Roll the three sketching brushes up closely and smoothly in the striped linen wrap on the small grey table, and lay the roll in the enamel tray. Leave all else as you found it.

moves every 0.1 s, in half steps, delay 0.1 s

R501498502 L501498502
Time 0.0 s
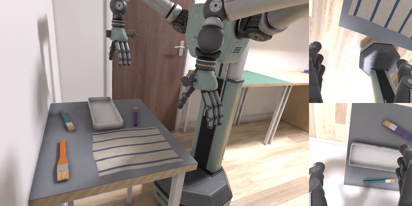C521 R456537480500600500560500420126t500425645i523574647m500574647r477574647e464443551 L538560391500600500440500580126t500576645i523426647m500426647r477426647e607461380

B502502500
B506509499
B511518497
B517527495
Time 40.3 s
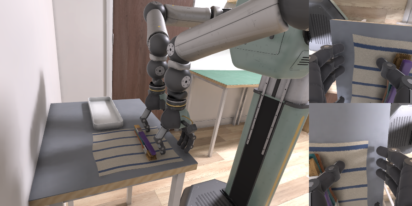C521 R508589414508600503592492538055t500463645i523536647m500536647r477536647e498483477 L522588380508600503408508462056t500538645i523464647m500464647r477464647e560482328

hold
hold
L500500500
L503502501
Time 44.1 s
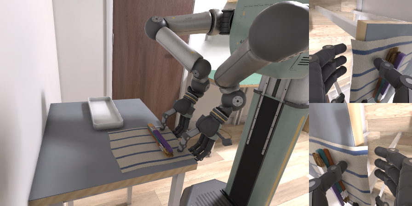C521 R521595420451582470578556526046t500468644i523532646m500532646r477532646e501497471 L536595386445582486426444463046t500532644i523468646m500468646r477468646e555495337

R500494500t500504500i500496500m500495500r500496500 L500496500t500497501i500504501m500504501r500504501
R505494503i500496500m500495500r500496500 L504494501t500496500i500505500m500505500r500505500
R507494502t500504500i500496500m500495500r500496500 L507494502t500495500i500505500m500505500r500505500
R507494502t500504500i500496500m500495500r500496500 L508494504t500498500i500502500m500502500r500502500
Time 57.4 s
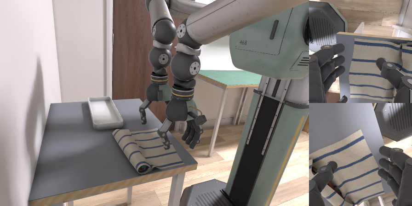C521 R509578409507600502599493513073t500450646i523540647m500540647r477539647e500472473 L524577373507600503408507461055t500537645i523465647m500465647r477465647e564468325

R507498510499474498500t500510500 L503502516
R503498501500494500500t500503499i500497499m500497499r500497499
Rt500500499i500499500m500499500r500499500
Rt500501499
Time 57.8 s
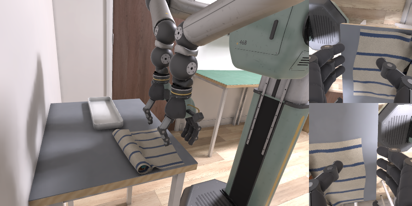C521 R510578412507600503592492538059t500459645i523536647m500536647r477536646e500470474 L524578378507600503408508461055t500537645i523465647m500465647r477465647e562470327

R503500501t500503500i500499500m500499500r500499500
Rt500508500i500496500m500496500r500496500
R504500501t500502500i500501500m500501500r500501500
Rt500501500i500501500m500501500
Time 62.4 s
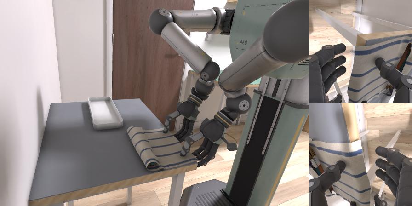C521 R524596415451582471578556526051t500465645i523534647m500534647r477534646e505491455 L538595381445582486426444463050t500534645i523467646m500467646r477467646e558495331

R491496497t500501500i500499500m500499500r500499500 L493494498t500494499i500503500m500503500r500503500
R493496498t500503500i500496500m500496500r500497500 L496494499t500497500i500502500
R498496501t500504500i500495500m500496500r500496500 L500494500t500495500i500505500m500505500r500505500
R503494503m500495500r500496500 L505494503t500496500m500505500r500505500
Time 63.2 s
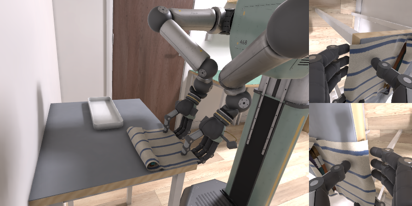C521 R523594415451582471579556526034t500474644i523524646m500525646r477526646e504489457 L537593381445582486426444463034t500527644i523474646m500475646r477476646e559493330

R508494504t500504500i500495500m500496500r500496500 L508494504t500496500i500504500m500504500r500505500
Rt500504500i500495500m500496500r500496500 L508494504t500496500i500504500m500504500r500505500
R505494503t500504500i500495500m500496500r500496500 L506494505t500496500i500504500m500504500r500505500
R508494504t500504500i500495500m500496500r500495500 L506496505t500496500i500504500m500504500r500505500
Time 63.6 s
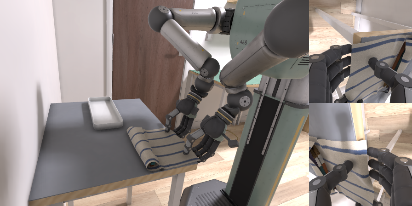C521 R524593415451582471579556526025t500478644i523519646m500521646r477522646e504489456 L538592381445582486426444463025t500523644i523479646m500480646r477482646e558493331

R508494504t500504500i500495500m500496500 L507494502t500496500i500504500m500504500r500504500
R507496502i500495500m500496500r500495500 L507494502t500495500i500504500m500504500r500505500
R505496503t500504500i500496500m500496500 L508494504i500504500m500504500
R508494504i500495500m500496500r500496500 L508494504t500496500i500504500m500504500r500505500
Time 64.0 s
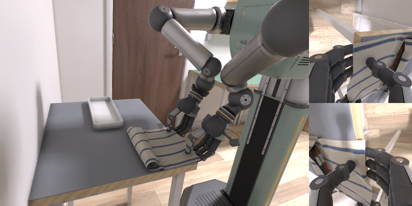C521 R525592415451582471579556526016t500482644i523513647m500516646r477516646e504489455 L539591381445582486426444463016t500518644i523484646m500485646r477487647e557492332

R508494504t500504500i500495500m500496500r500496500e503490491 L506496505t500496500i500504500m500504500r500505500
R506496505i500495500m500496500r500496500e507484487 L506496505i500504500m500504500r500505500
R505496503t500504500i500495500m500496500r500496500e502490493 L505496503t500496500i500504500m500504500r500505500e494492508
R503494501502500499500i500495500m500496500r500496500 L504494501499500498500t500496501i500504500m500505500r500505500e494480506
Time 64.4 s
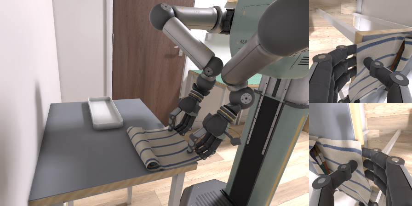C521 R526591416451582471578556526008t500486644i523507647m500511646r477512646e505487453 L540591382445582486426444463007t500514644i523488646m500489646r477493647e556492334

R500490500506500492500t500504500i500495500m500496500r500496500 L498490501503500489500i500504500m500505500r500505500e512464479
R497486499511498482500t500504501i500495500m500495501r500496501 L496484501504502480500t500496500i500504500m500505500r500505500e528458454
R494478495517496474500m500495500r500496500 L492476502508502470500t500495500i500505500m500505500
R492472494518496471500t500504500m500494500r500495500 L490472501509502468500t500494500i500505500m500505500
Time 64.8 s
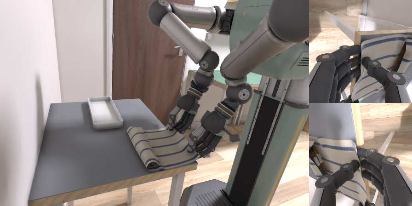C521 R525589416459588476583547530000t500490645i523502647m500507647r477508647e503483458 L540589381454588488420453463000t500511645i523493646m500494647r477498647e558486331

R497482497511498480500t500506500m500493499r500494500 L494482502506502479500i500505500m500506499
Rt500507499r500495500 Lt500498499i500505500m500503499
R502498499t500506497i500498499m500494497r500499499 L503498501t500492496i500502499m500507497r500503499
Rt500512495i500495498m500490496r500496498 L502498499500500500500t500487494i500503498m500510496r500505498
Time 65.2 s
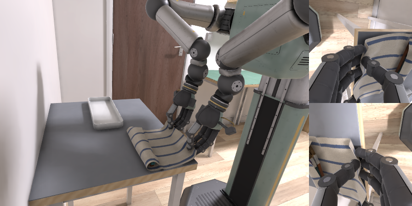C521 R525587415470593481587535534000t500490647i523500647m500507649r477502647e500477468 L539586382465593492415465462000t500510646i523498647m500493648r477500647e563480325

Rt500516492i500493497m500487494r500494497 Lt500483492i500504497m500512495r500507497
Rt500517492 Lr500505497
Rt500516492 L501498502
hold
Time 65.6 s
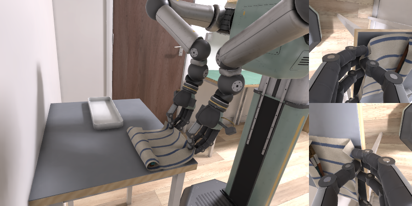C521 R525586415470593481587535534000t500492646i523494644m500508649r477498644e500477468 L539586382465593492415465462000t500508646i523502644m500492648r477505644e563480324

hold
R498496501 L499496498499500498500
R484486495503500497500 L485486492501500496500
R469472487506500494500 L469474487502500493500
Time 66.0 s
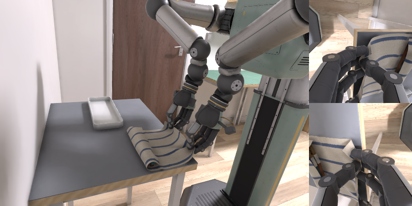C521 R524586415470594481587535534000t500492646i523494644m500509649r477497644e500477468 L538585381466594492414466462000t500507645i523502644m500492649r477505644e563480324

R454460481506498492500 L452462481503500491500
R443454478505498490500e499460532 L442454476503500489500
R437454473505500490500 L437452473503500489500
R435456472506500492500 L435456472503500489500
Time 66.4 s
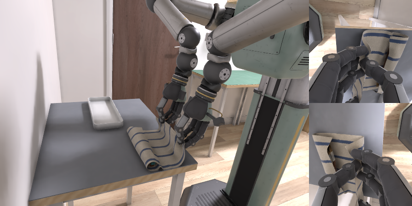C521 R513577410476596485589527536000t500492646i523494644m500509649r477497644e500470474 L527577377473596494412473461000t500507645i523502644m500492649r477505644e567473321

R430462471506500492500 L430462469503500491500e503472503
R428470470506500492500 L428470470501500491500
R425482469506500492500 L427482468501500491500
R423494467505500490500 L425494467503500489500
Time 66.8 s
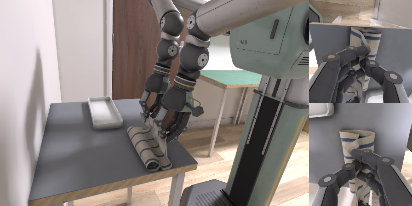C521 R498570404483598490591520537000t500492646i523494644m500509649r477497644e500465476 L511570370481598495410480461000t500507645i523502644m500492649r477505644e567467321

R425506467505500490500 L425506467503500489500
R425516469504500492500 L425516467501500491500
R430528469504500492500e511526442 L430528469501500491500
R435538474506500492500 L437538471501500491500
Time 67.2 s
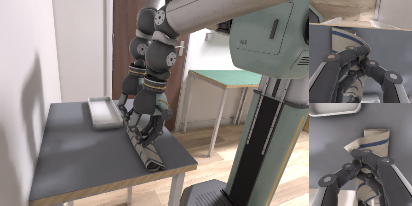C521 R481573397491599494592511537000t500492646i523494644m500509649r477497644e501468468 L495572363489599497409489461000t500507645i523502644m500492649r477505644e561470327

R444546475506498494500 L446546475501500491500
R454550481506500494500 L456548480501500491500
R467542487504500492500 L468542485501500491500
R479528494504500492500 L480530489501500491500t500486493m500513495
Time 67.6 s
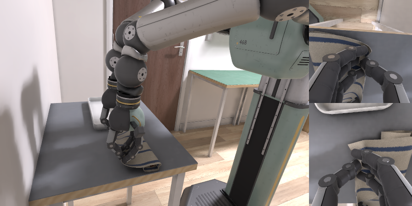C521 R469583392497600499592503539000t500492646i523494644m500509649r477497644e505477454 L483582359497600499408497461000t500507645i523502644m500492649r477505644e553478339

R489514497t500509495i500505501m500490496r500503500 L490514495t500492495i500496501m500508496r500496500
R496502499499500503500t500506497i500508502m500492497r500505501 L496502499499500503500t500495498i500495502m500506497r500494502
R498496501497500505500t500498499i500513503m500499498r500510502 L497496499497500505500t500503500i500490503m500500498r500488502
R496496499498500507500t500501499i500508502m500496497r500506502 L495496497497500505500t500501500i500494502m500503498r500492502
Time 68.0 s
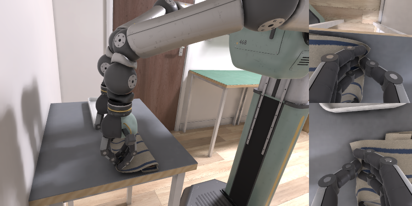C521 R467586391499600499592501539000t500492645i523499645m500509649r477501645e508483447 L481585357499600500408499462000t500507645i523499645m500491648r477500645e549483345

R491500497496500508500t500497499i500508501m500499497r500507501 L491498497496500508500t500505500i500493501m500500498r500492501
R486502494495500510500t500499500i500503501m500498498r500503501 L486500494495498512500t500502500i500498501m500502499r500497501
R481502493496500514500t500495500i500506500m500502498r500505500 L481502491496500514500t500505499i500495500m500498498r500495500
R478500490495500516500t500497500i500503500m500501499r500502500 L478502490494500514500t500502500i500498500m500499500r500498500
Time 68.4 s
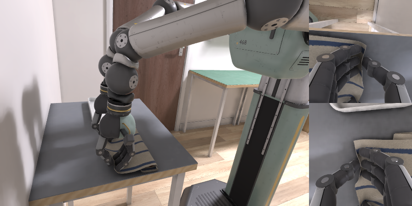C521 R464586389493600497592508539000t500490645i523507647m500508646r477508647e507482449 L477586356492600497408492461001t500510645i523492647m500492647r477492647e550482344

R478496490492500515500t500494500i500505500m500505500r500505500 L478498490492500515500t500504500i500495500m500495500r500495500
R479490492492500515500t500498500i500502500m500502501r500502500 L479490492492500515500t500502500i500498500m500497501r500498500
R484478496495502512500t500496500i500505500m500505501r500505500 L484474495495500512500t500505500i500495500m500495500r500495500
R493466498t500494500i500507500m500507501r500507500 L493466498498500507500t500507500i500493500m500493500r500493500
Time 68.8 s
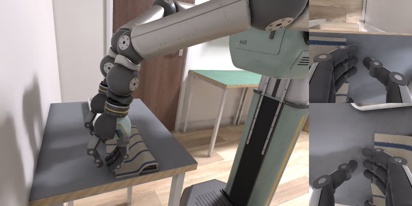C521 R458585387482598492590520538008t500486645i523512647m500512646r477512646e506482451 L472585354482598492409480462008t500514645i523488647m500488646r477488647e551482342

R497474499499500503500t500491500i500510500m500510500r500510500 L499474498t500509500i500490500m500490500r500491500
R500488500 Lr500493500
hold
hold
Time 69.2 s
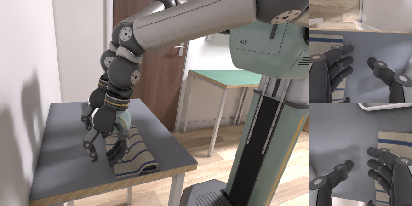C521 R457581387480598492590522538025t500478645i523521647m500521646r477521646e506479452 L471581353480598492410478462025t500522645i523479647m500479646r477479647e552479341

hold
L503498501t500501500
hold
R503496503
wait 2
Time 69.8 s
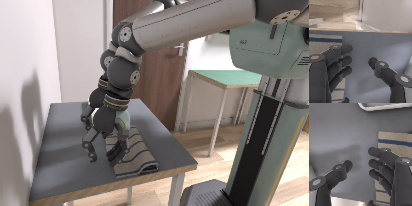C521 R457581387480598492590522538028t500477645i523522647m500522646r477522647e506479452 L471581353480598492410479462028t500524645i523478647m500478646r477478647e552479341

hold
R521488500501500496500t500496500i500503500m500504500r500503500 L518480478501500497500t500504500i500497500m500497500r500496500
R543478497503500491500t500493500i500507500m500507500r500507500 L536462455503500495500t500507500i500493500m500493500r500493500e521468466
R563472493505500490500t500490500i500510500m500510500r500510500 L556456451504500492500t500510500i500490500m500490500r500490500
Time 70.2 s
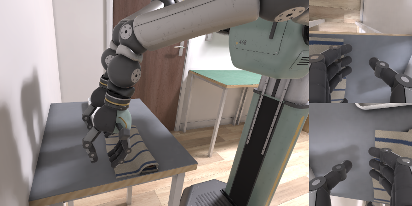C521 R460580387482598492591520538031t500475645i523524647m500524646r477524647e506478452 L473578350482598492410480462031t500525645i523476647m500476647r477476647e553478339

R580472488505500490500t500488500i500511500m500511500r500511500 L574460460504500492500t500511500i500489500m500489500r500489500
R587482490505500490500t500488500i500511500m500511500r500511500 L583470478504500492500t500512500i500489500m500489500r500488500
R589492489505500488500t500491500i500509500m500508500r500509500 L590478493504500492500i500492500m500492500
R585500490505500488500t500494500m500505500 L595484502503500491500t500506500i500495500m500495500
